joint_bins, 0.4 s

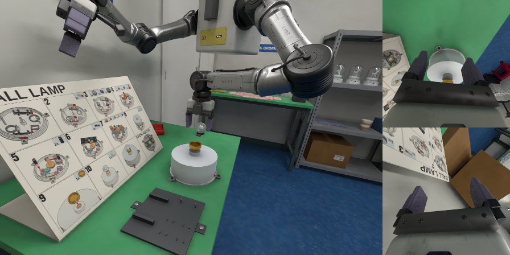R joints 67 -12 -49 55 49 -69 41, 662 186 403, 35 55 -76, -24 83 50, 94. L joints 30 55 -76 131 41 -84 113, 272 223 132, 0 0 -100, -63 77 0, 75. Torso joints 560. Base. Camera 655 778 380, -49 -79 -36, -86 51 7

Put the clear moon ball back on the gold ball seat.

128 128 128 128 128 128 128 255 111 90 111 132 93 101 160 203 128 128 128 128
